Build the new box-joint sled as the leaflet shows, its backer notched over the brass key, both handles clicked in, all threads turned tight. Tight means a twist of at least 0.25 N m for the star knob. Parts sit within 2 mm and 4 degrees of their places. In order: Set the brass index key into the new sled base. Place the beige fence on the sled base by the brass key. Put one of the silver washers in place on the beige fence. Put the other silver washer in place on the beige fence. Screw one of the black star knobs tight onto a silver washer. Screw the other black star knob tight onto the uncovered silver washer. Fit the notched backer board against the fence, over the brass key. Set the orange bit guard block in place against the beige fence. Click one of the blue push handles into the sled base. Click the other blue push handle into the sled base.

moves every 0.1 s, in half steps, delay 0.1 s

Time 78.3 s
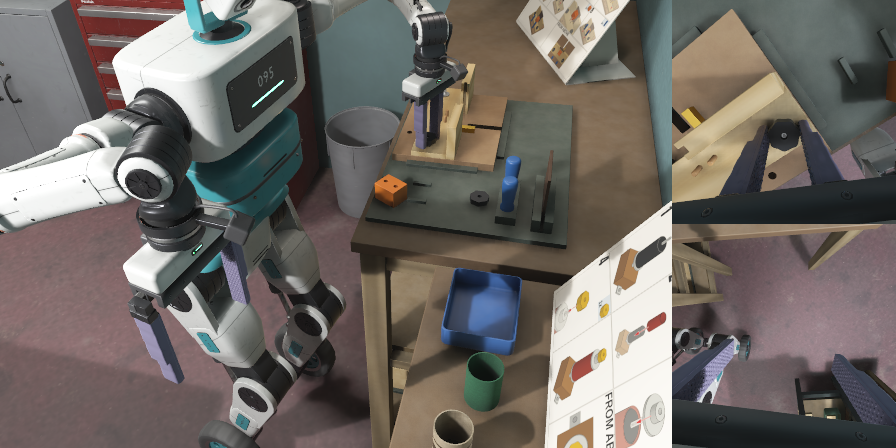C540 R445655378500600500451500413128e374611392 L535702552500600500426500433038e514632624

hold
hold
L500500502500502500514
hold
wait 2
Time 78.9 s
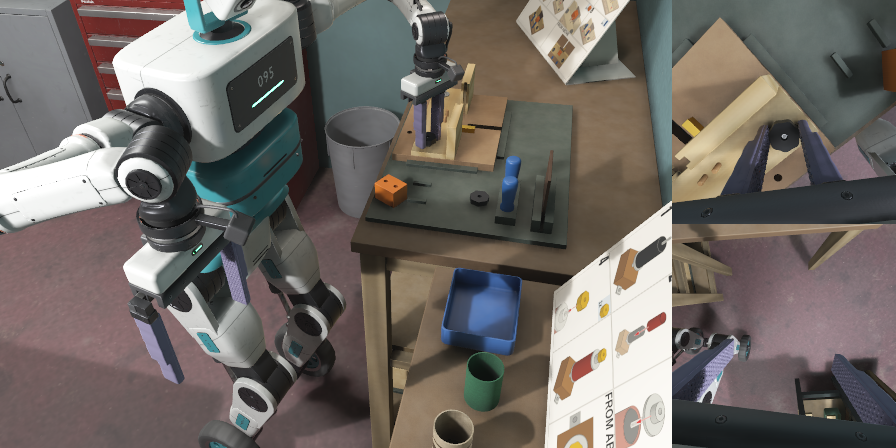C540 R445655378500600500451500413128e374611392 L535702552500600499423499436038e514632625

hold
hold
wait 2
L497478494500490500500
L497460484500476500500
